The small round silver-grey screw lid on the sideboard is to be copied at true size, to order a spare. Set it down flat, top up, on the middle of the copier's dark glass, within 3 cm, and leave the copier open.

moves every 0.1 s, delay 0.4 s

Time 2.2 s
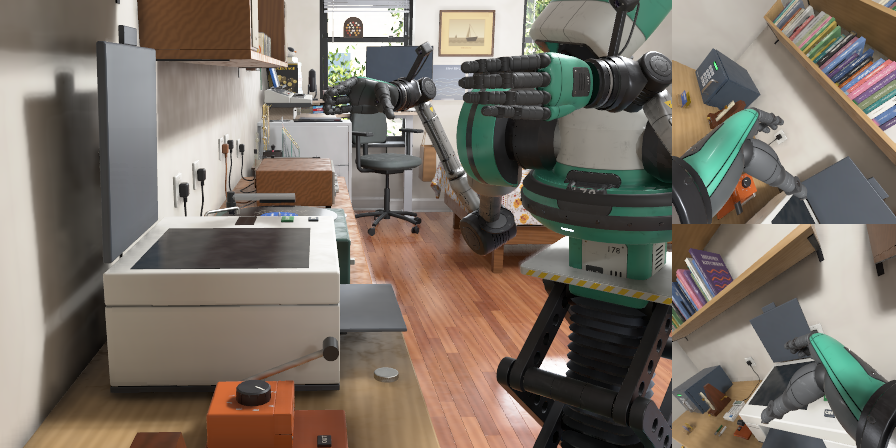C512 R514514590485532407405469505096t515488623i521606624m504606625r487607622l472604602e585582630 L545499472405503530530504595096t515512623i521394624m504394625r487393622l472396602e638567449

hold
Rm500498500
Ri498500500m500481499r500489501l500498501
Ri496500500m500456485r500458494l502476507
Ri495500500m502444462r502436467l506446496
Rm502457456r503447447l507438468
Ri498500500m502481467r502475452l504460454
Rm501495486
Rm500498493l500500483
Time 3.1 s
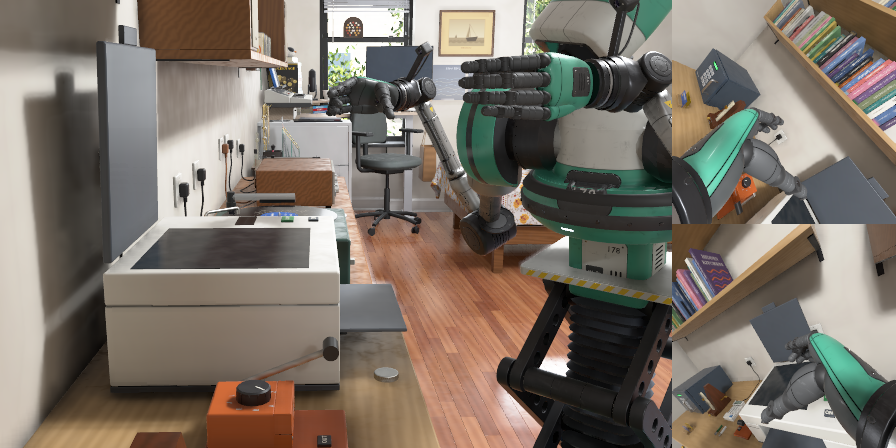C512 R514514590485532407405469505087t515488623i518605624m504574618r487579621l473591608e585582630 L545499472405503530530504595096t515512623i521394624m504394625r487393622l472396602e638567449

Rm500500495r500500498
R501496501 L501496501e494504508
R503488503499500501500l501500498e500492500 L501488502e485507522
R505479505498500502500e501485500 L501480502e481503532
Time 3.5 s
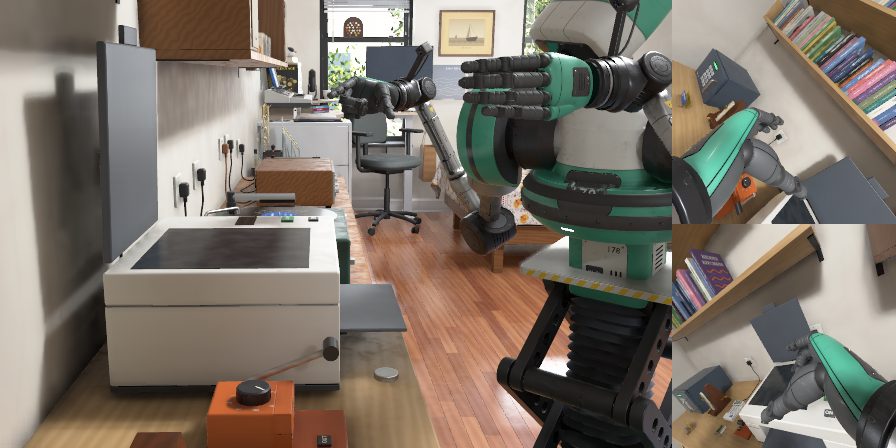C512 R514514590484532407405469505072t515488623i516605624m506544578r490540568l478539564e585582630 L545499472405503530530504595096t515512623i521394624m504394625r487393622l472396602e638567449

R506472507498500502500e500480502 L501475502499500501500e481497534
R507468508498500502500e498478505 L501473501e481492533
R506471506498500502500e499479503 L499477499e484489530
R504476504498500502500e501482500 L498482499501500499500e489489528
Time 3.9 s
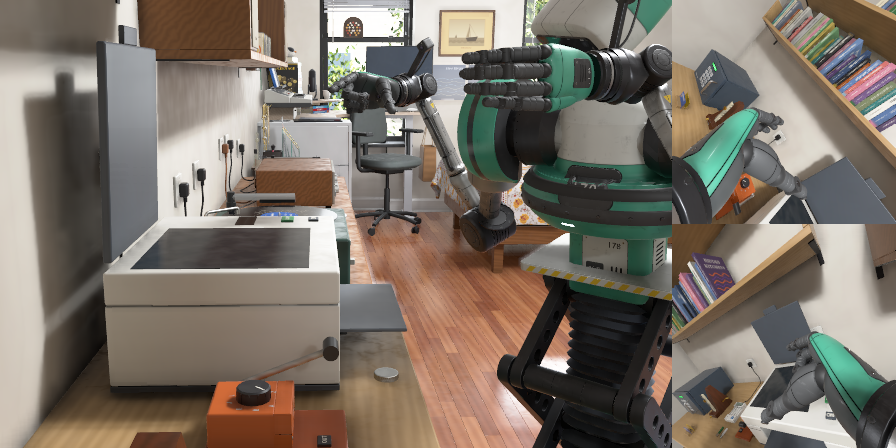C512 R514510590484531406405468505072t515488623i516605624m506544574r490540567l478539560e584580630 L545496472405503530530504595096t515512623i521394624m504394625r487393622l472396602e634569453

R503481503e503484497 L499486499e492491530
R503488502e505488495 L499492499e494496532
Le495501523
L499501499
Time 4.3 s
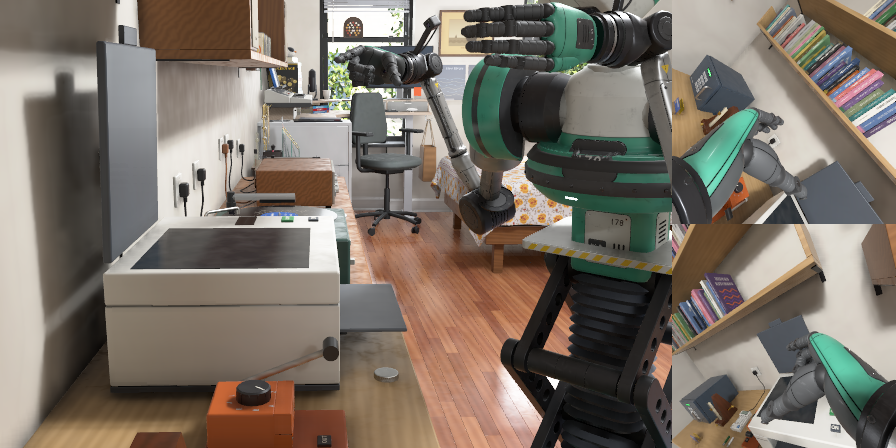C512 R517497593483528405406465506072t515488623i516605624m506544574r490540567l479539560e584571632 L545485472405503530530504595096t515512623i521394624m504394625r487393622l472396602e626566467

hold
hold
hold
R494508497504497502500t500505501i499495501 L501499501
